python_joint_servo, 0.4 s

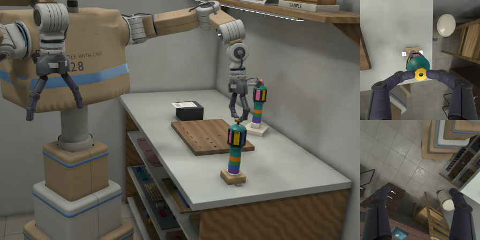R joints 135 40 -106 124 -83 35 81, 313 -265 354, 0 0 -100, 0 100 0, 126, tips 0 -74 146, 0 74 147. L joints 111 38 -119 81 -66 14 -76, 501 334 230, 18 -7 -98, 85 -50 19, 20, tips 0 20 130, 0 -17 131. Torso joints 535. Base. Camera 1217 -825 701, -61 72 -34, 75 66 5
right.servo_j([2.356, 0.700, -1.847, 2.156, -1.452, 0.612, 1.411])
right.gripper.move(0.126)
right.move_thumb(0.000, -0.074, 0.146)
right.move_index(0.000, 0.074, 0.147)
left.servo_j([1.941, 0.657, -2.070, 1.414, -1.154, 0.239, -1.322])
left.gripper.move(0.020)
left.move_thumb(0.000, 0.020, 0.130)
left.move_index(0.000, -0.017, 0.131)
torso.move(0.535)
base.move(0.000, 0.000, 0.000)

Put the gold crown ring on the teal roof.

left.servo_j([1.917, 0.659, -2.072, 1.414, -1.134, 0.222, -1.323])
left.gripper.move(0.005)
left.move_thumb(0.000, 0.013, 0.127)
left.move_index(0.000, -0.008, 0.127)
